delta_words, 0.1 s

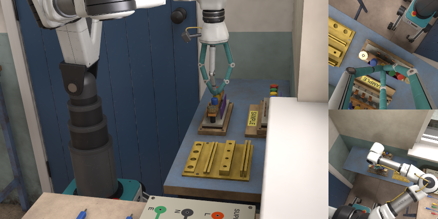R 117 468 1162, 0 100 0, 25 0 97, 1, tips 0 -7 200, 5 3 201, -6 3 200. Base. Camera 569, -3 41 91, 100 7 0

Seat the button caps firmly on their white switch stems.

R down 10 tipaway 0 close 1t500500500i500501501m501499499 B500500500
